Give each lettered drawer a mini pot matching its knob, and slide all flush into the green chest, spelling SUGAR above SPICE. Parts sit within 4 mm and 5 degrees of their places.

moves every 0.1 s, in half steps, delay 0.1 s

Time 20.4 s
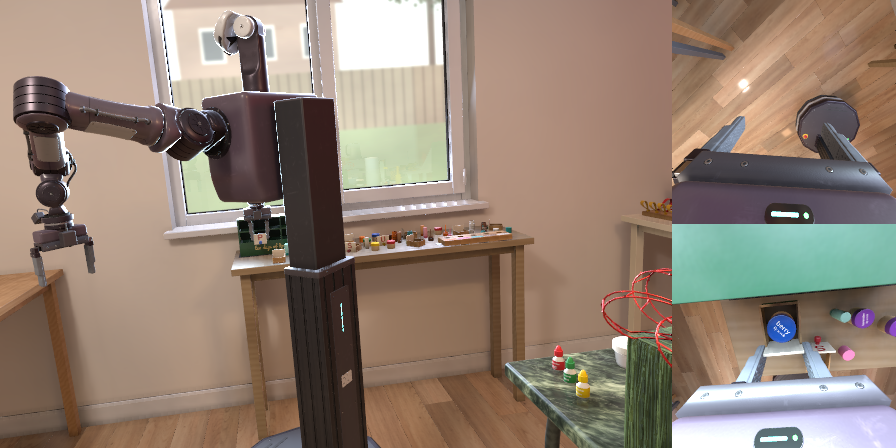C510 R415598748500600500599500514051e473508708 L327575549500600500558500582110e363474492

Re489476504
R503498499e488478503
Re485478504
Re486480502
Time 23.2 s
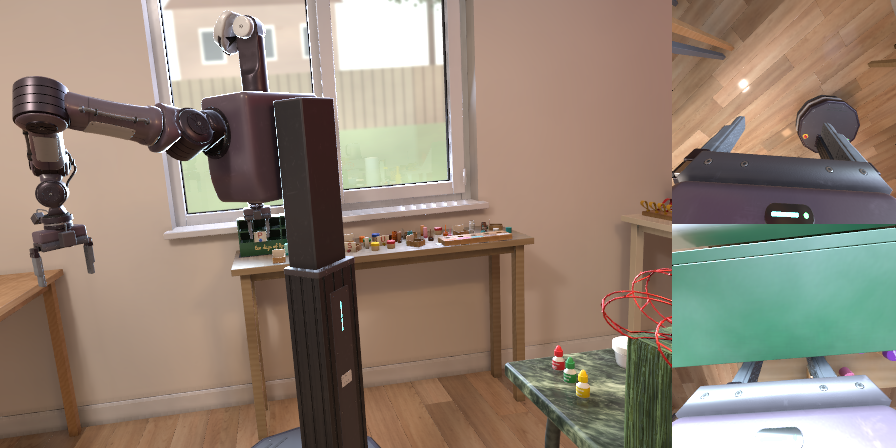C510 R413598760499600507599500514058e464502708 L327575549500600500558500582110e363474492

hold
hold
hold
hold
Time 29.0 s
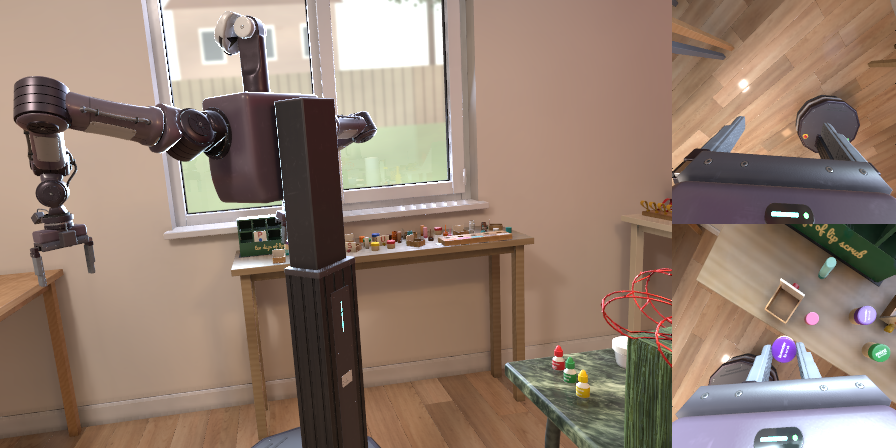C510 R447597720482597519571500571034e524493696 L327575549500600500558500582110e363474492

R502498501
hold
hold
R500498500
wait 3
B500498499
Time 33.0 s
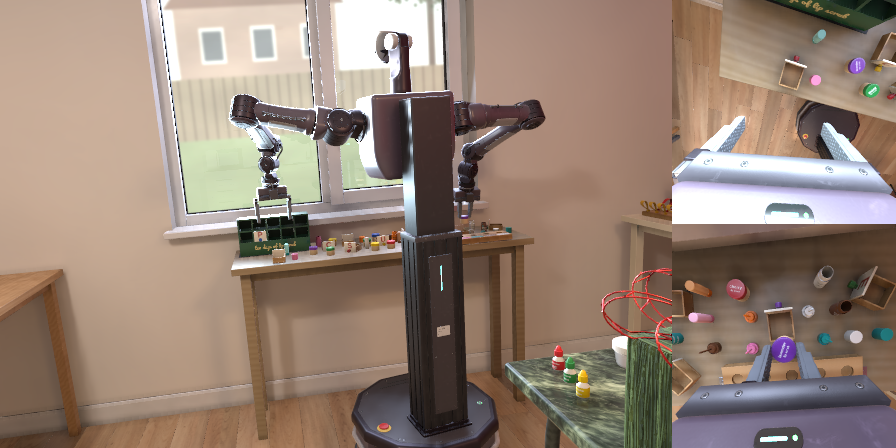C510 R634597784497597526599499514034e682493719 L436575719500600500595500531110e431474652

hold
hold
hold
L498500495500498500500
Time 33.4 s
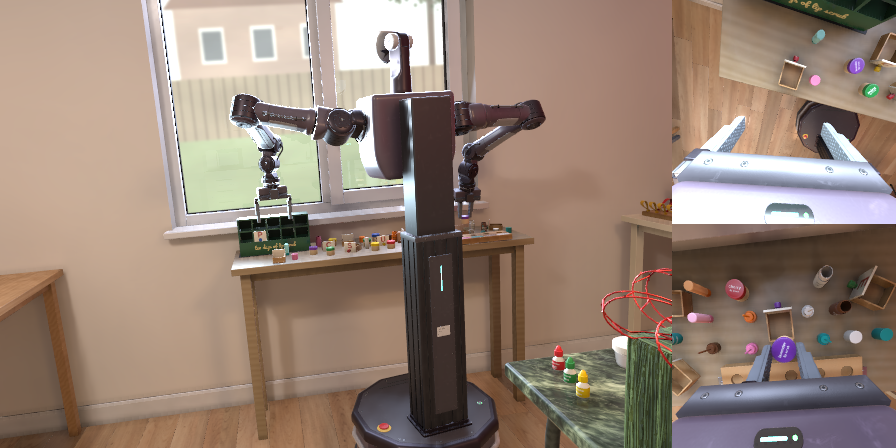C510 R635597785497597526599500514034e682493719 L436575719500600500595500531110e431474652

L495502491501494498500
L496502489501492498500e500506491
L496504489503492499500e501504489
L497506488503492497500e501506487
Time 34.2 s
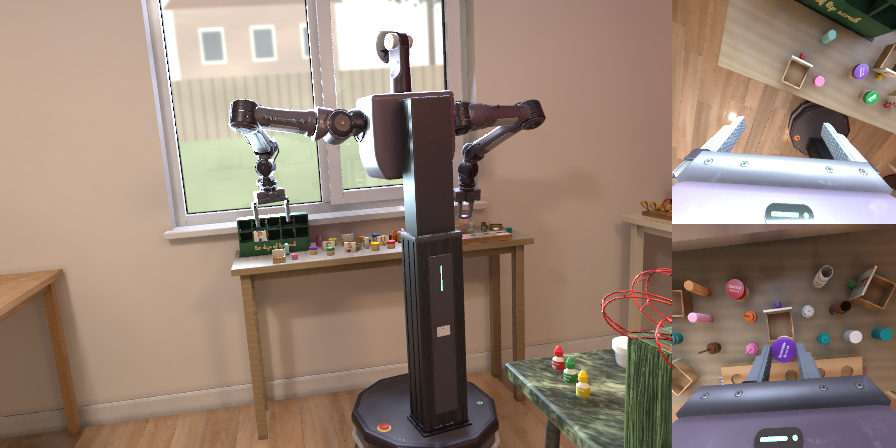C510 R635597785497597526599500514034e682493719 L435579716505600503589494545110e431479646

L513516491502488492500e499532484
L519520493502488492500e499536488
L525522498502490490500e499540493
L531522505503490488500e498542495
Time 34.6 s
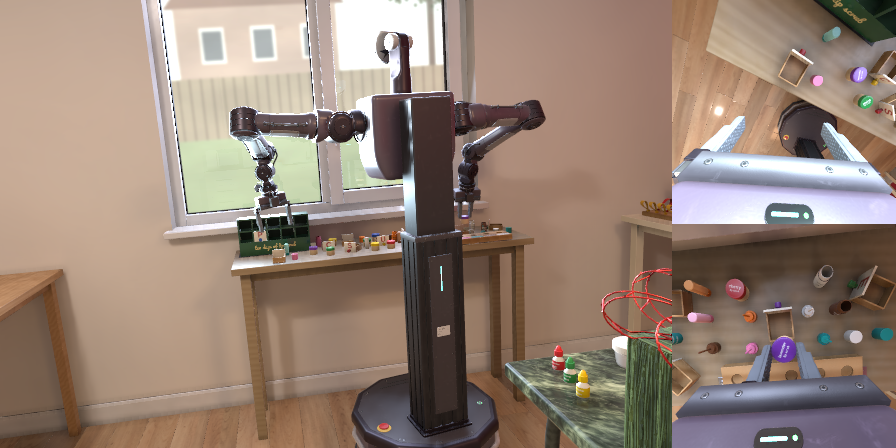C510 R634597785497597526599500514034e682493719 L440584715512599505584487552110e431486643

L536524508503492488500e496546498
L542522515502494490500e498550504
L546520519502496490500e497546512
L551520524502498490500e497542521
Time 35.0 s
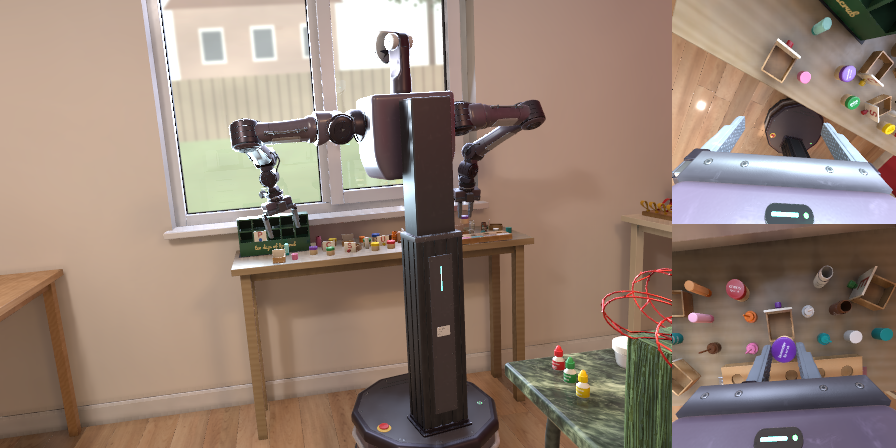C510 R634597785497597526599500514034e682493719 L448588719519598508581480556110e430496644

L553516529502502490500e497542530
L555514530501504489500e497538534
L555512530499504493500e498532539
L554508531500506496500e498526543
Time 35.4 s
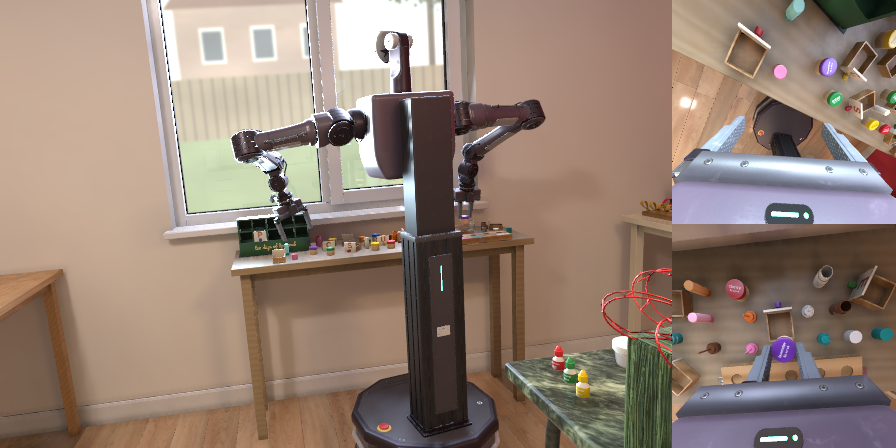C510 R634597785497597526599500514034e682493719 L460592726526596507580474554110e430504651

L551504532501510498500e498520547
L546500530500510500500e499514550
L540498527499510502500e500506553
L533498524500512504500e500496553
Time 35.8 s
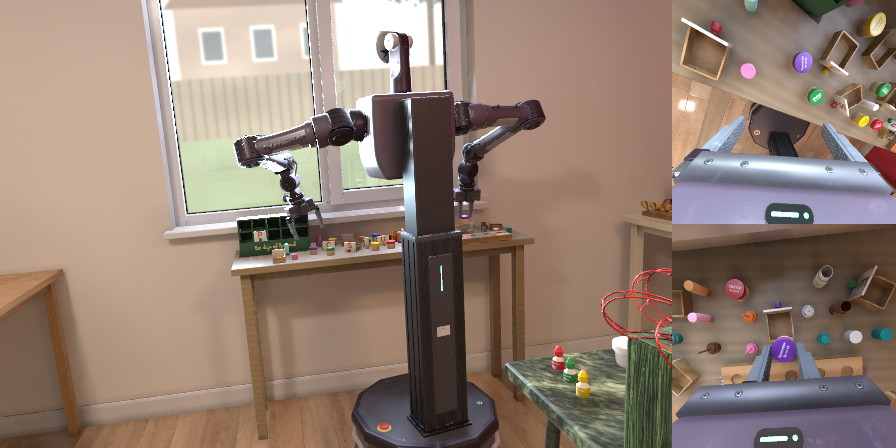C510 R635597785497597526599500514034e682493719 L471592734526596505585475547110e429506662

L527496523499512506500e501494551
L521494521498512508500e502490552
L514494517498512510500e503486550
L506492516499510511500e503478546
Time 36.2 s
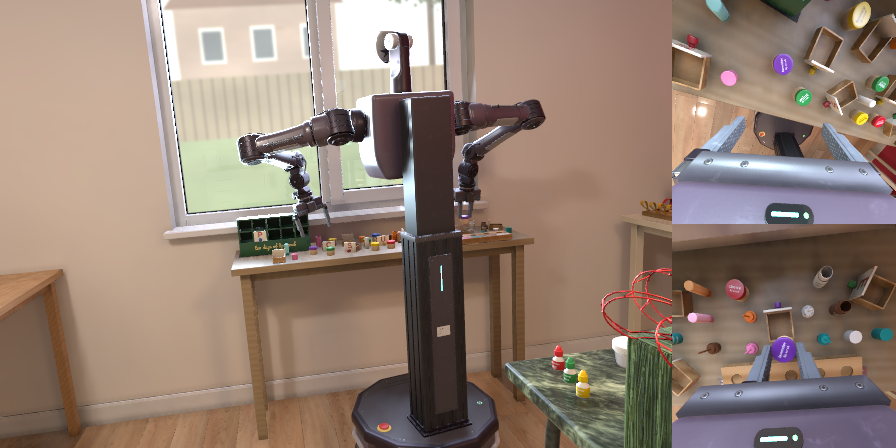C510 R635597785497597526599500514034e682493719 L475591738520598501590481539110e430504673

L500492515501508512500e504476539
L496490514500508513500e505474537
L491490509499506513500e507474538
L487490509499506513500e507476532
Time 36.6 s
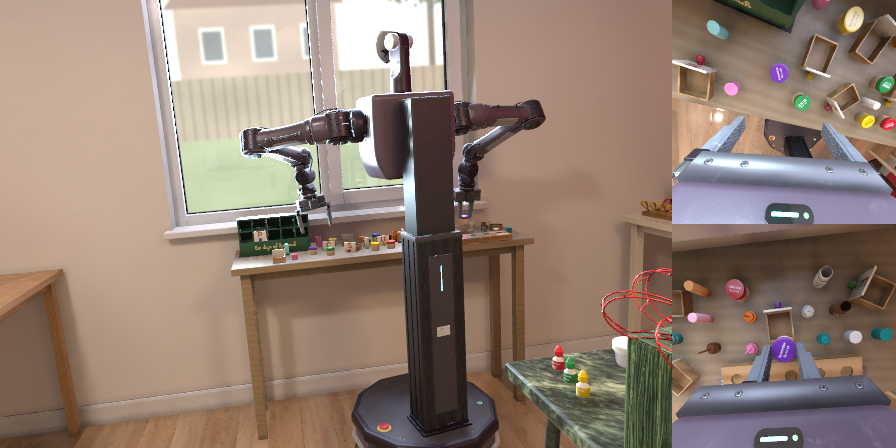C510 R635597785497597526599500514034e682493719 L474590741512599500593489535110e431498681

L487490509500506513500e507480528
L486492507501504512500e505478522
L488492503500502509500e504480520
L490490502499502506500e505486513
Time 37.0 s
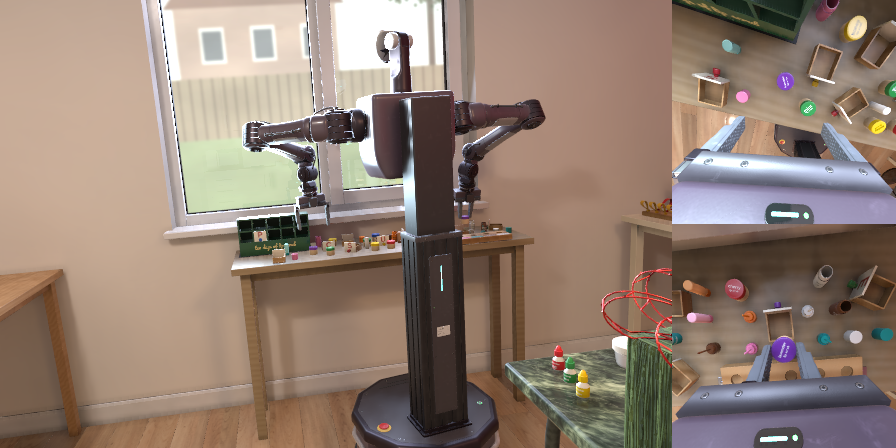C510 R635597785497597526599500514034e682493719 L471588743503600500595497532110e432493685

L491494500500502504500e501492512
L493496501500502504500e502494510
Le505498509
hold
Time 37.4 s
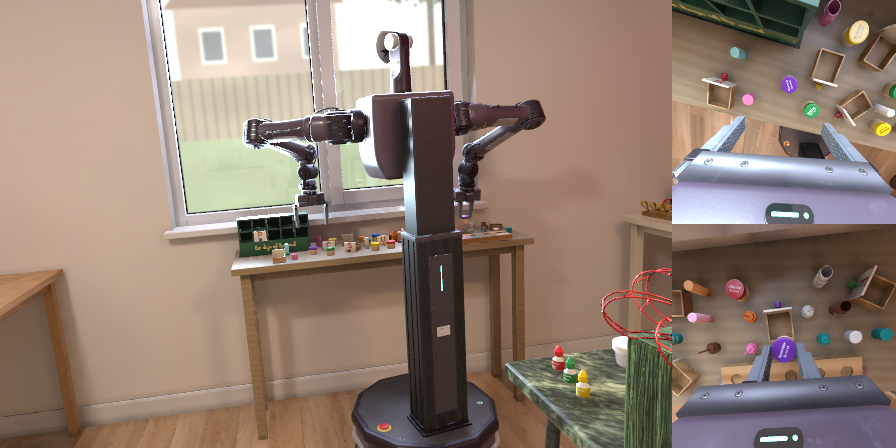C510 R635597785497597526599500514034e682493719 L470587744500600500595500530110e432492687

L499500497
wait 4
L498498495
hold
hold
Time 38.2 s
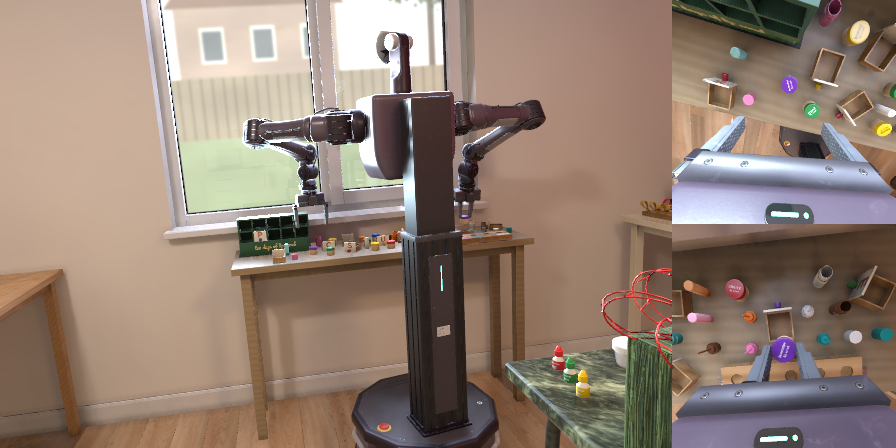C510 R635597785497597526599500514034e682493719 L470587744500600500595500530110e432492686

hold
R498500510 L507502510502496501460
R494500523499498502500 L514506526504492500460
R490504535499496502500 L526516554508486502460
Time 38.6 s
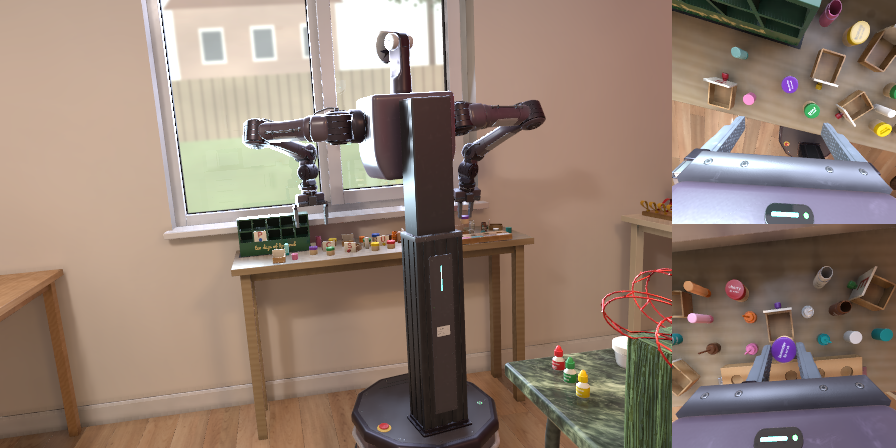C510 R634597786497597526599500514034e681494721 L471587745500600501595500532110e433492689

R490506540500494500500 L536526579511480505500
R492506532 L545532593515478507460
R496502518 L548536597515478507460e555522585
R499498506 L546536596515476507472e563524582
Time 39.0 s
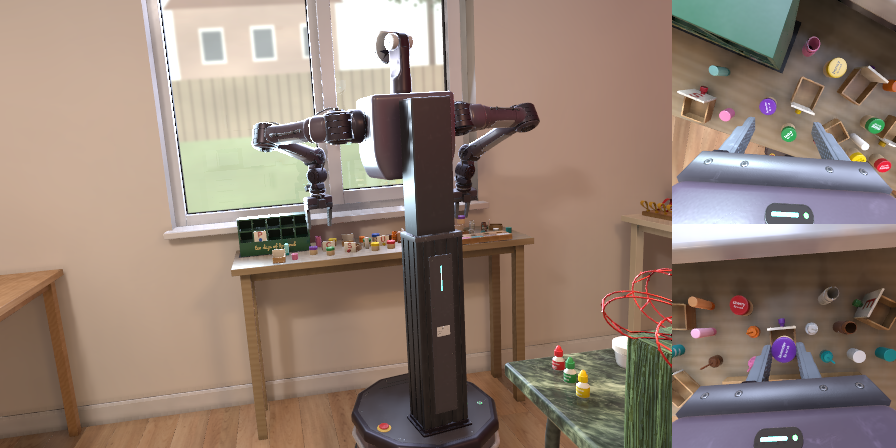C510 R632599794495597525599500517034e679495727 L479594764495600509589500546067e443497706

L543536593515476509500e570528577
L534534575515480509500e564528561
L522528557514486509500
L512516536508492506500
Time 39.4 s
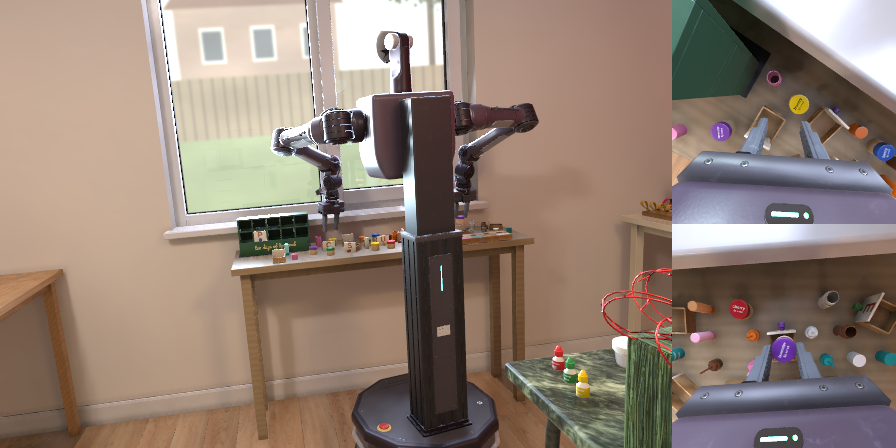C510 R633599795495597525599500517034e679495727 L488602783487598517580500560046e456503719

L507508519505496503500e519518511
L503502508
hold
hold
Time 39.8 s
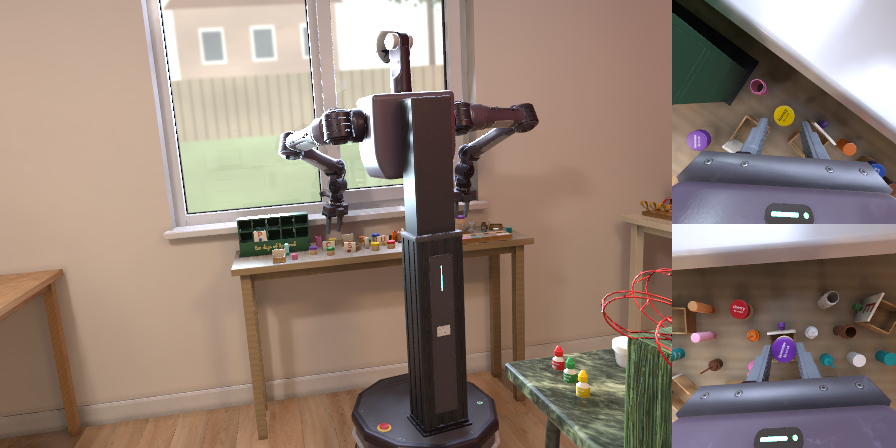C510 R632599795495597525599500517034e679495727 L490604787484597520578500562046e458505721

hold
hold
R497498497
R495498496
hold
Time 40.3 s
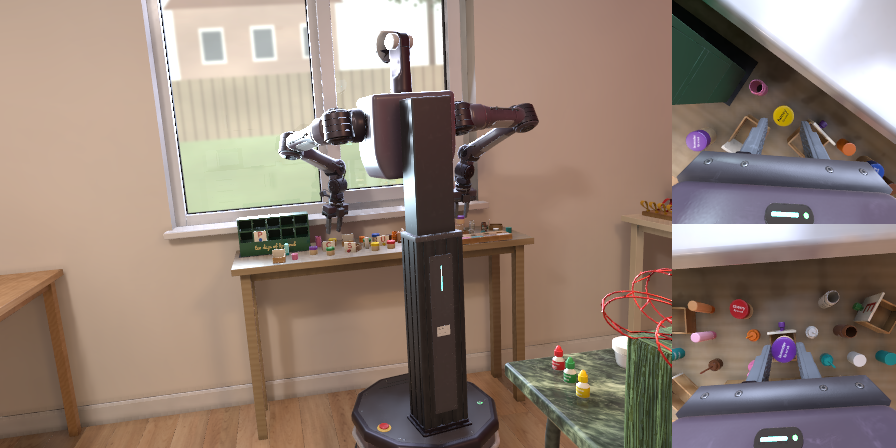C510 R632599795495597525599500517034e679495727 L490604787484597520578500562046e458505721

hold
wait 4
R500526491 L496516500
R500552487 L492534503
R501554489 L493536506
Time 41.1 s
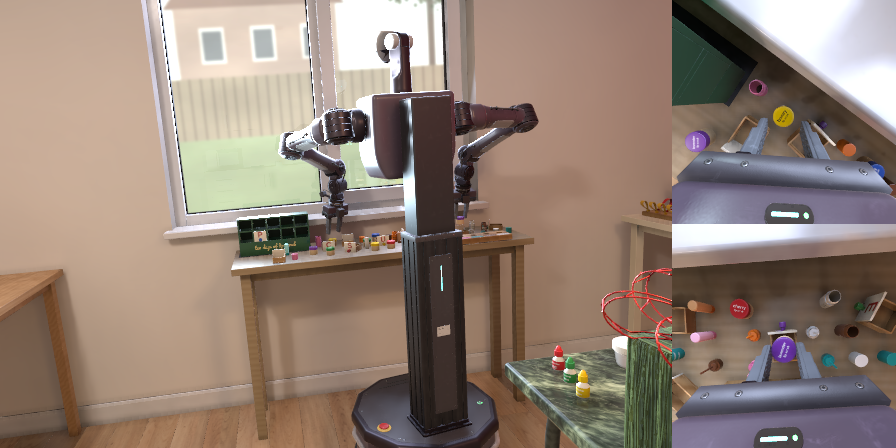C510 R632603793495597525599500517034e678497729 L489607788484597520578500562046e459507721

R501542494 L496528505
R498526495 L497518501e507524499
R498512495500500500512 L496512498500500500484e504524495
hold
